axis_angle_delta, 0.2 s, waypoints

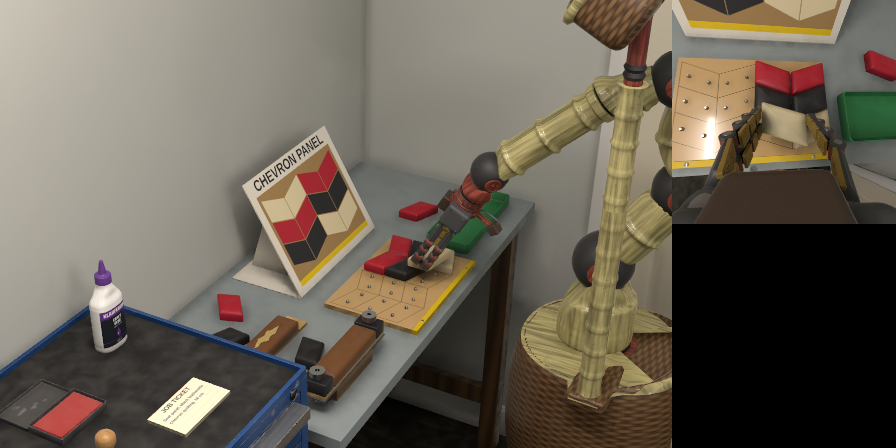R 409 38 79, 50 -8 -86, 6 -99 13, 73. Camera -486 1854 1268, 47 -74 -49, -85 -53 0

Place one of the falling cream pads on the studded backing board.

position: -0.6 1.5 -0.5; rotation: 0.56 0.65 -0.52 0.7; gripper: 6.2
